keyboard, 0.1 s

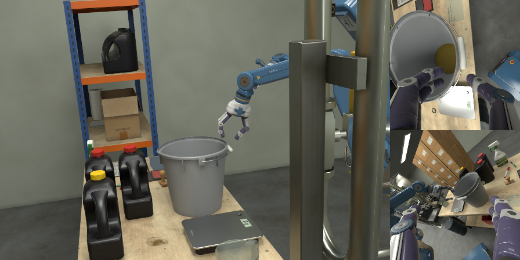R 268 300 1909, -61 26 -75, -46 65 60, 126, tips 0 -75 146, 12 74 147, -12 74 147. L 109 453 1570, -32 93 19, 95 32 6, 42, tips 0 30 145, 12 -28 146, -12 -28 146. Camera 761, -2 26 96, 100 7 0

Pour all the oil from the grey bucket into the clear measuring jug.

L> z8
